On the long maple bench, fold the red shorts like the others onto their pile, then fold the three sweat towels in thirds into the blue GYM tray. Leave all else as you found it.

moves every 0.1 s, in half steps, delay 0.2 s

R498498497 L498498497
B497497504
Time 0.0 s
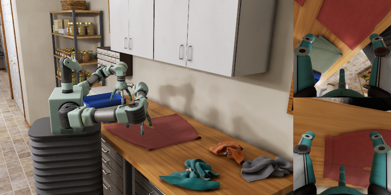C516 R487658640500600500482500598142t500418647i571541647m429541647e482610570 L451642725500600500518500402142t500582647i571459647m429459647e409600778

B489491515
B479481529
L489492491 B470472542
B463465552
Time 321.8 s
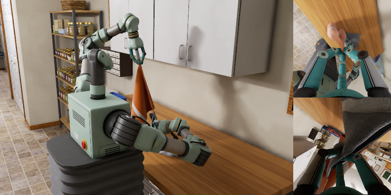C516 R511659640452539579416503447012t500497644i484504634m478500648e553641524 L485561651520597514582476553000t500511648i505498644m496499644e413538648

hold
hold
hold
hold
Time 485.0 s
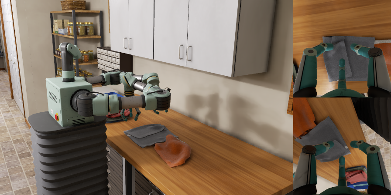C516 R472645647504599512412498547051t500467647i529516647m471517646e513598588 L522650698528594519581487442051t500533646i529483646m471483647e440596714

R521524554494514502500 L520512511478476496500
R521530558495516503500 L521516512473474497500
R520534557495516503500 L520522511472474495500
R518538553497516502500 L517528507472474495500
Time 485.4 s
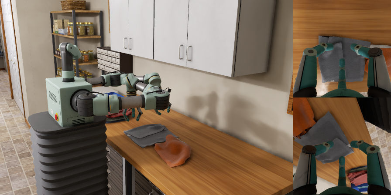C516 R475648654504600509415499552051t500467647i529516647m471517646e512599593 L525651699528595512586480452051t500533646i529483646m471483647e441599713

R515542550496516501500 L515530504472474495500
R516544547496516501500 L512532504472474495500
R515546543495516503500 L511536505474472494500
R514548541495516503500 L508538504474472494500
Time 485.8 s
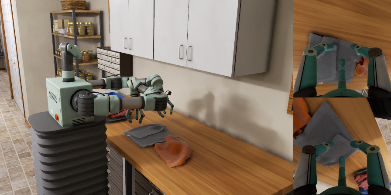C516 R479657666502600505422499562051t500467647i529516647m471517646e510604600 L530658701530595498592470475051t500533646i529483646m471483647e442605711

R512550538495516503500 L505540504475474496500
R512552535496512501500 L502542503478478496500
R510556532498510501500 L500544500481482497500
R508560529500506500500 L499552498
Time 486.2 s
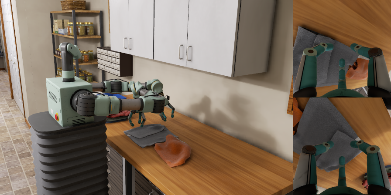C516 R482665673501600501428500569051t500467647i529516647m471517646e508609607 L532664702534593489594465494051t500533646i529483646m471483647e441612711

R504564524 L498558497
R504556517 L499552496
R504542512 L498540497
R502524506 L497522495
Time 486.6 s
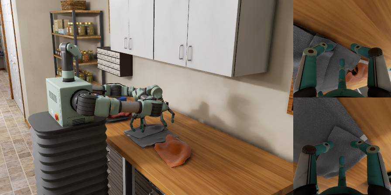C516 R484678679500600500431500572051t500467647i529516647m471517646e504617612 L533676702536592483593464505051t500533646i529483646m471483647e440620710

hold
hold
hold
hold
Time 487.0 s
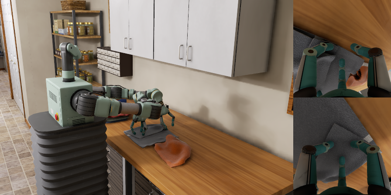C516 R485683680500600500431500572051t500467647i529516647m471517646e503621613 L533680701536592483593464505051t500533646i529483646m471483647e441622708

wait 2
R499496498 L495494496
hold
R498496497
hold
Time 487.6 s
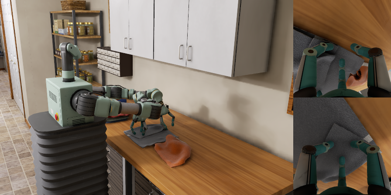C516 R485683680500600500431500572051t500467647i529516647m471517646e503621613 L533680701537592483593464505051t500533646i529483646m471483647e441622708

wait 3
L496498498
L496500498
L498500497
L496500498
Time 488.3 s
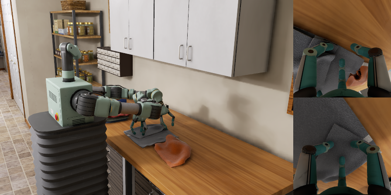C516 R485683680500600500431500572051t500467647i529516647m471517646e503621612 L533680701537592483593464505051t500533646i529483646m471483647e441622708

hold
hold
hold
L496498498
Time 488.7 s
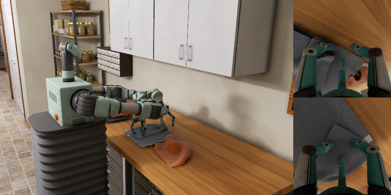C516 R485683680500600500431500572051t500467647i529516647m471517646e503621612 L534681701537592483593464505051t500533646i529483646m471483647e441623707

R496500498
R489500495
R485500493 L495498496
R483500493
R483500493 L495498496
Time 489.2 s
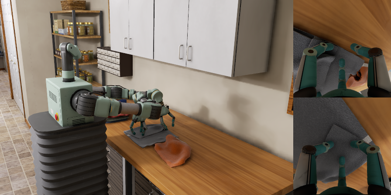C516 R484683680500600500431500572051t500467647i529516647m471517646e503621612 L534681701536592483593464505051t500533646i529483646m471483647e441623707

R483500493 L496498498
R483498493
R482498491 L496498498
R482498491
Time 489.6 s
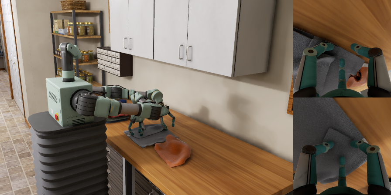C516 R481684679500600500431500572051t500467647i529516647m471517646e503622612 L534681701536592483593464505051t500533646i529483646m471483647e441623707

R483500493 L495498496
R483500493 Li500501500
R483500493 L495500496
R485500493
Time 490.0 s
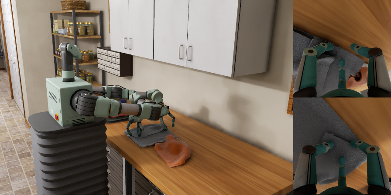C516 R478684677500600500431500572051t500467647i529516647m471517646e503622612 L534682701537592483593464505051t500533646i529483646m471483647e441623706

Li499501501
R496498498
hold
L496498498
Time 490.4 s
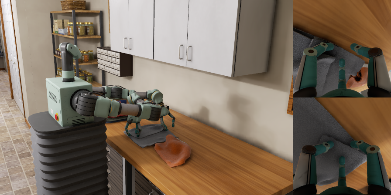C516 R476684677500600500431500572051t500467647i529516647m471517646e503623612 L534682701537592483593464505050t500533646i529484647m471483647e442623706

hold
Li500499500
hold
R497500500 L496498498
R497502500
R499504498 L495498496
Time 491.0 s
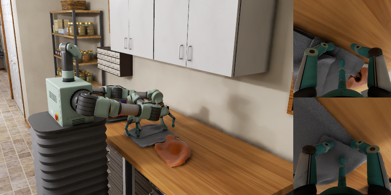C516 R476684677500600500431500572051t500467647i529516647m471517646e503623612 L534682701536592483593464505050t500533646i528484647m471483647e442623706

Rm501500501 Li501500500
R495502496
R489500495 Li501499499
R483500493 L496500498
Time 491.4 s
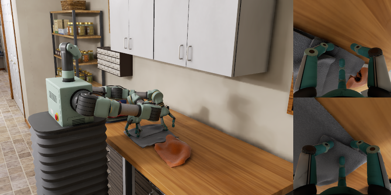C516 R476685677500600500431500572050t500467646i529516647m471517646e503623612 L534682701537592484593464505050t500533646i528484647m471483647e442623706

R480498492
R479498490m502501500
R479500490 Li502500501
R479500490m503501499
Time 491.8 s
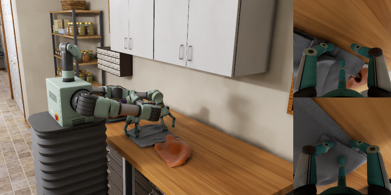C516 R474685676501600500431500573051t500467646i529516647m470516647e503624612 L535683701536592483593464505050t500533646i528483646m471483647e442623705

R480498492
R480498492m504501499 Li502500501
R480498492
R484500494 L496500498
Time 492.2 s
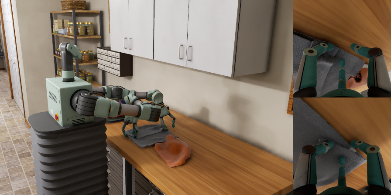C516 R471685675501600500431500572051t500467646i529516647m470516647e502624612 L534683701536592484593464505050t500533646i528483646m471483647e442623705

Rm502501500 Li502500502
R494498499 L494498499i503500502
R496498498
hold
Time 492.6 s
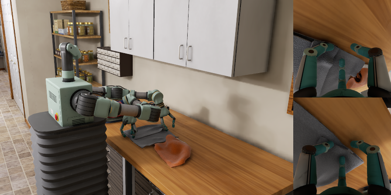C516 R469685674501600500431500572050t500467646i529516647m471516646e502625612 L535683701536592484593464505050t500533646i528483646m471483647e442623705

L496500498
hold
Li504499501
R497492500t500491500i507504499m494506500 L492490499t500498499i497502499m503502499
R497478500t500485500i510506499m489509500 L488476501t500491498i488507496m512507496
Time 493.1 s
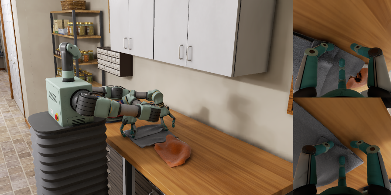C516 R468685674500600500431500572050t500467646i529516647m471517646e502625612 L534683701536592484593464505050t500533646i528484647m471483647e442623705

R497462500t500484500m488509500 L485458506t500497500i495503499m504503499
R496446501t500492500i506504500m492504500 L481442508499500498500t500490497i487508495m512507495
R496444501t500500501m497500500 L476442512504502502500t500503501i505497502m495497502
R494452502t500503500m500498500 L474452511511510509500m495497502
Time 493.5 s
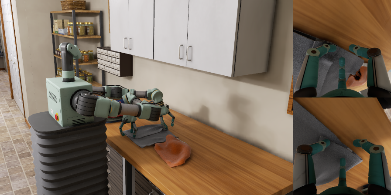C516 R468682674500600500431500572071t500454647i536521646m463523647e503623613 L534679701536592484593464505035t500528645i521488645m478488645e441622708

R494462502501500502500t500503500 L472464509517516515500t500505502i509495503
R496468501502500503500 L474470508520518518500
R495472503 L474474508523520518500
R493472505 L474474508524520520500
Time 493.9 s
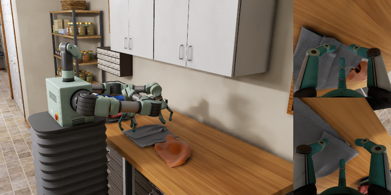C516 R468673674500600500431500572075t500454647i539523646m460523647e503617614 L529671704531594487595468498042t500530646i524486646m475486646e440615712

R490474507501500502500 L471478511524520520500
R490476507502500503500 L469480512523520518500
R490478507 L468482510523520518500
R489480508504500502500 L468482510523520518500
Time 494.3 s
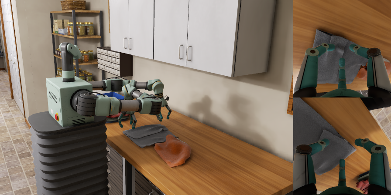C516 R467668675499600501431498572075t500455647i539523646m460523647e503614615 L525667706518598498597482482044t500530646i526485647m474485646e443608709

R487482509 L465484510524520520500
R487486509 L465486510524520520500
R486488512501502502500 L465490510524520520500
R485490513502502503500 L464492511523520518500
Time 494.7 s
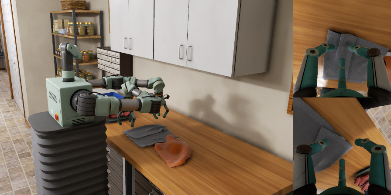C516 R465664677497600503431495572075t500455647i539523646m460523647e503613616 L519664709507599511595497468044t500530646i526485647m474485646e444603707

R485492513 L465496510520518518500
R488494511 L470496509516514513500
R492496506503498500500 L479496505511508509500
hold
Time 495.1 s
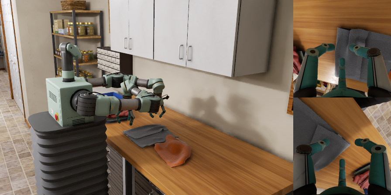C516 R463663680495600504432494573075t500455647i539523646m460523647e502613618 L513663712497597525589514456044t500530646i526485647m474485646e444599707

L493498497
R499498498500500500500
hold
hold
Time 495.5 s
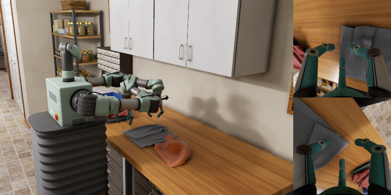C516 R462663681495600505431493572075t500455647i539523646m460523647e501613619 L510663713494595530586520454044t500530646i526485647m474485646e444598707

hold
B500499499
B502492494
B505478484
B507464473
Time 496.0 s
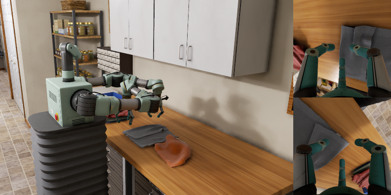C516 R462663681495600505431493572075t500455647i539523646m460523647e501613619 L510663713494595530587520454044t500530646i526485647m474485646e444598707

B508453466
B509448462
R500496490 B510449463
B508457468
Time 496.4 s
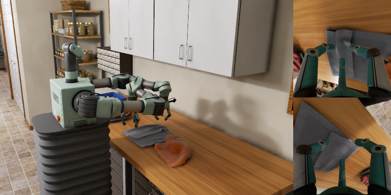C516 R476663666496600505437493577075t500455647i539523646m460523647e512613599 L526663694496595530583520448044t500530646i526485647m474485646e461598691

B506470478
B503486489
hold
hold
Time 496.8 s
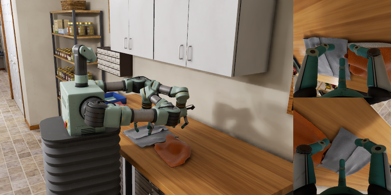C516 R495663639495600507444492583075t500455647i539523646m460523647e522613575 L548663663498595532578521441044t500530646i526485647m474485646e480598671

hold
hold
hold
hold
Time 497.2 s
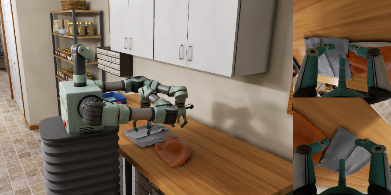C516 R493662643496600505444494583075t500455647i539523646m460523647e522613574 L546662666499595530578520440044t500530646i526485647m474485646e481598671

hold
hold
hold
hold
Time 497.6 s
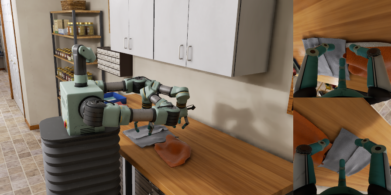C516 R495663640496600506445492583075t500455647i539523646m460523647e523613573 L548663663499595531577521440044t500530646i526485647m474485646e482598669

hold
R503504491502500499500 L499504498
R507510483 L500514497500500503500
R511518478503500498500 L502524499498500504500
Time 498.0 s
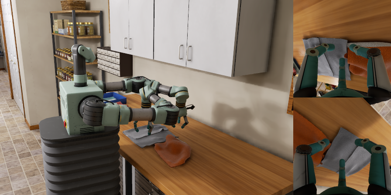C516 R494663641496600506445493583075t500455647i539523646m460523647e523613573 L547663665499595531578520440044t500530646i526485647m474485646e482598670

R514524475504500495500 L503532500498500504500
R513528476505500494500 L503536500498502504500
R510528479 L500538500496502505500
R505528487505500497500 L498538501496500505500
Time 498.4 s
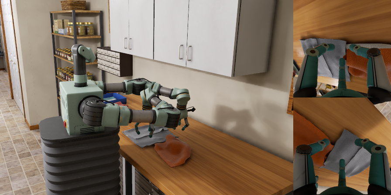C516 R496665638497600507445492583075t500455647i539523646m460523647e524615569 L548666664497595530577521440044t500530646i526485647m474485646e482601667

R503528491504500495500 L497536502498500504500
R500528497 L494540502
R497528502499500498500 L490540502
R496528505 L487540506
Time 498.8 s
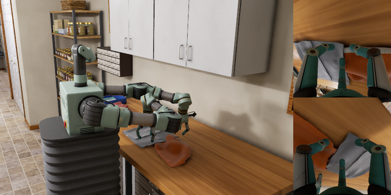C516 R498672635500599511444491583075t500455647i539523646m460523647e524620564 L549675665494596528576523439044t500530646i526485647m474485646e484607662

R494526509496500501500 L485532510
R491522516494500502500 L484520511
R489518522495502503500 L480508514
R485514530495502503500 L475500517
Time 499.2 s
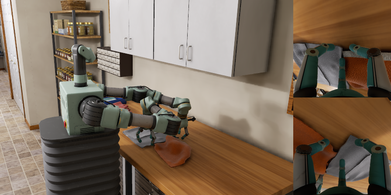C516 R498677635501600510444493583075t500455647i539523646m460523647e523623565 L548683666493596528576523439044t500530646i526485647m474485646e483612662

R481514535495500503500 L470498521
R481516533494500502500 L472498522
R486520525497500502500 L473498521
R490520514498500501500 L480496517
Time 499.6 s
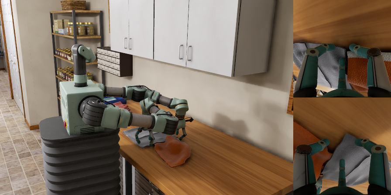C516 R497681640499600506445494583075t500455647i539523646m460523647e521625572 L546684668494596528576523439044t500530646i526485647m474485646e481612669

R495518506 L485496510
R496512501 L491496504
hold
hold
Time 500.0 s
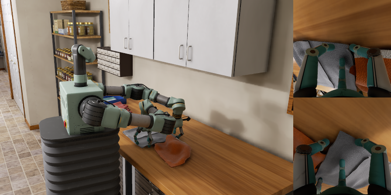C516 R494685644498600504445496583075t500455647i539523646m460523647e518627576 L541684672494596528576523439044t500530646i526485647m474485646e479611676

hold
hold
Rm501499500
L497498500
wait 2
L496498498
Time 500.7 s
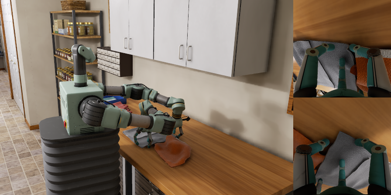C516 R494686644498600504445495583074t500455647i539523646m461523646e518627576 L541684673494596528576523439044t500530646i526485647m474485646e479611676

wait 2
Rt500505500i496497500m505498500 L498498497t500496500i496502500m504502500
R497500500m504498500 L499498496
R496500501t500505500m504498500 Lt500496500i496502500m504502500
R496500501t500505500i496498500m504497500 L499498496t500496500i496503500m504502500
R496500501t500505500i496498500m504498500 L499498496t500496500i496503500m504502500
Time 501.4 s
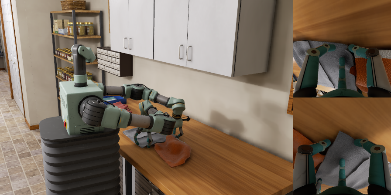C516 R494686645498600504445495583068t500459647i537521646m463521647e518627576 L541684672494596528576523439037t500527646i523487647m477487646e479611676

R497500502t500505500i496498500m504498500 L498498494t500496500i496503500m504502500
R497500502t500506500i496498500m504498500 L499496496t500496500i495502500m504502500
R496500501t500505500i496498500m504498500 L499496496t500496500i495502500m504502500
R494500502t500505500i496498500m504498500 L499498496t500496500i495502500m504502500
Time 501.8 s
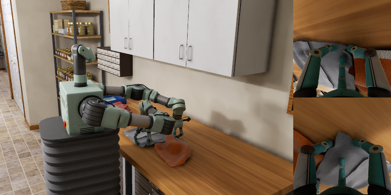C516 R493686645498600504445495583061t500463647i534519646m465520647e518627577 L542685672494596528576523439029t500523646i520489647m480488646e479611675

Rt500506500i496498500m505498500 L499498496t500496500i495503500m504503500
R496500501t500506500i496498500 L499498496t500496500i495503500m504503500
R496500501t500505500i496498500m505498500 L499498496t500496500i495503500m504503500
R495500503t500506500i496498500 L498498494t500496500i495503500m504502500
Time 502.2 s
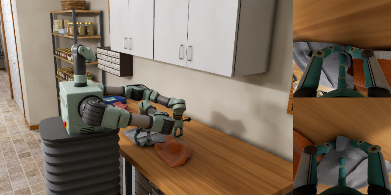C516 R493686646498600504445495583050t500471647i530517646m469517647e518627577 L542685671494596528576523439018t500518646i514492647m485491647e480611674

Rt500505500i496498500m504498500 Lt500495500i495503500m504502500
R494500502t500505500i496498500m504498500 L499498496t500495500i495503500m505502500
R496500501t500505499i496499500m504498500 L499498496t500495500i495503500m505503500
R496500501t500505500i496499500m504498500 Lt500495500i494504499m505503500
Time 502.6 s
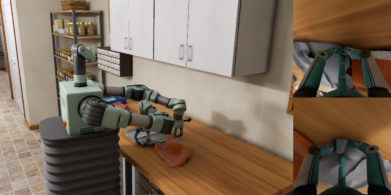C516 R493686646498600504445495583040t500477647i526514646m472515646e517627578 L543685670494596528576523439007t500513647i508495647m489494647e480612673

R496500501t500505500i496499500m505498500 Lt500494499i493504498m505504499
R496500501t500504500i496498500 Li494504498m506504499
R496500501t500505500m505498500 Lt500496498i496503497m504503498
R496500501t500505500i497498501m505498500 Lt500488494i485509491m514508492
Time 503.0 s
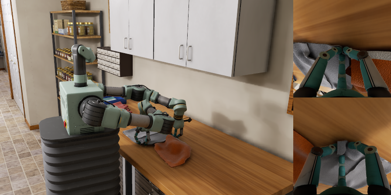C516 R492686647498600504445495583032t500482647i523513646m475513647e517627578 L543685670494596528576523439004t500512648i507495649m491494648e480612672

R496500501t500505500i497498501m505498500 Lt500480489i476515482m523514483
R496500501t500505500i496498500m505498500 Lt500474484i470519474m529518475
R497502502t500505500i495498500m505498500 Li472519476
R497502502t500505500i495498500m505498500 Lm527517477
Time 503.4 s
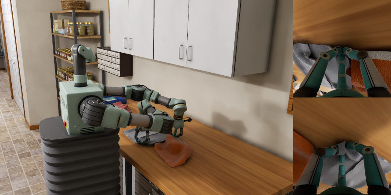C516 R492686648498600504445495583022t500488647i520510647m479511647e517627579 L543685670494596528576523439000t500510648i504495648m494495648e480612672

R496502501t500506500i495498500m505498500 Lt500476485
Rt500506500i495498500m506498500
Rt500507499i495498500m502500499
R497502500t500503498i495498499
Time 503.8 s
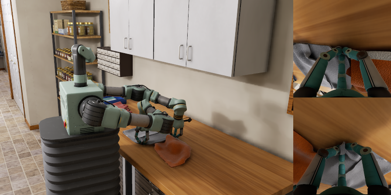C516 R492686648498600504445495583014t500492648i515508647m482509647e517627580 L543685670494596528576523439000t500510647i504495648m494495647e480612672

Ri494497499
Rt500507496i494497497m506496497
R497502500t500516492i485492491m517490492
Rt500523487i476487484m526486485
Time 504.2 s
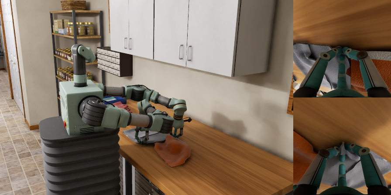C516 R492686648498600504445495583012t500493648i513507647m482510647e516627580 L543685670494596528576523439000t500510647i504495648m494495647e480612672

Rt500525485i474485481m528484482
Rt500523485
Rm525483483
L494498499501500504500t500486491i483512485m517511486
L491496501502500510500t500504497i504500496m497500496
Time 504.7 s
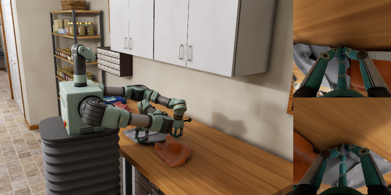C516 R492686648498600504445495583007t500497647i511508646m486511646e516627580 L543685670494596528576523439000t500510647i504495648m494495647e480612672

L488496501504498512500t500517499i519492499m483492499
L488494504504500512500t500519500i522490500m480490500
L484494509499502508500t500517501i521490501m482490501
R496500498 L484492511493504505500t500508501i510495501m491495501
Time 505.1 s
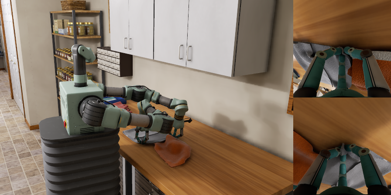C516 R492686648498600504445495583007t500497647i511508646m486511646e516627580 L542685670488595529575528440015t500519646i512493645m487492645e481612668

L484494511490504500500t500505500i503498500m498499500
L489496508488504496500t500502500i499500500
L492496506488504494500t500501500
L495496503488504494500t500496499i495503498m505503498
